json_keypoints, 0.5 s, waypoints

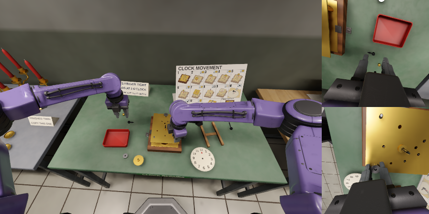R 434 -75 94, 0 0 -100, 98 21 0, 24. L 535 199 147, 0 0 -100, -3 100 0, 37. Base. Head 0 50. Camera 127 0 696, 64 0 -77, 0 -100 0
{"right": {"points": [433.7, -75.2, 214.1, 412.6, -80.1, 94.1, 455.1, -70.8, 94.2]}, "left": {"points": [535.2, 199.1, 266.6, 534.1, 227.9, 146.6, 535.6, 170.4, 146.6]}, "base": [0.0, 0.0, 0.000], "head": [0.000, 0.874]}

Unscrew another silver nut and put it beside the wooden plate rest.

{"right": {"points": [433.7, -75.6, 213.9, 434.2, -85.6, 93.9, 433.8, -65.2, 94.0]}, "left": {"points": [535.0, 199.1, 266.8, 533.8, 227.9, 146.8, 535.4, 170.4, 146.8]}, "base": [-0.1, 0.0, 0.000]}
